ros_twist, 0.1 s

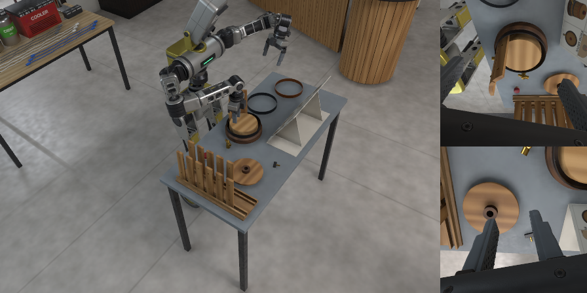R 407 -149 290, -1 -1 -100, -30 95 -1, 37. L 336 263 382, -11 -33 -94, 95 -31 0, 110. Base. Camera 1235 -1187 1499, -46 51 -73, 77 63 -6

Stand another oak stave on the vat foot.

right_twist: {linear: {x: 0.128, y: -0.237, z: -0.018}, angular: {x: -0.02, y: -0.02, z: -0.31}}
right_gripper: {position: 0.041}
left_twist: {linear: {x: 0.000, y: 0.000, z: 0.000}, angular: {x: 0.00, y: 0.00, z: 0.00}}
left_gripper: {position: 0.110}
cmd_vel: {linear: {x: 0.000, y: 0.000}, angular: {z: 0.00}}
